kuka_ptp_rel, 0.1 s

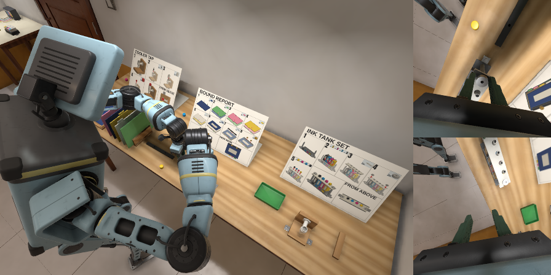R joints 119 60 -85 118 99 -99 -39, 422 -282 292, 0 0 -100, 99 14 0, 44. L joints 95 4 -87 83 73 -89 24, 462 -50 106, 0 -2 -100, 81 59 -1, 31. Torso joints 446. Base. Camera 203 -656 1037, 36 52 -77, 82 -57 -1

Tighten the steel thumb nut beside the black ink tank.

L: PTP_REL {A1 -0.74, A2 -0.11, A3 1.07, A4 -0.06, A5 -0.95, A6 -0.94, A7 11.57}
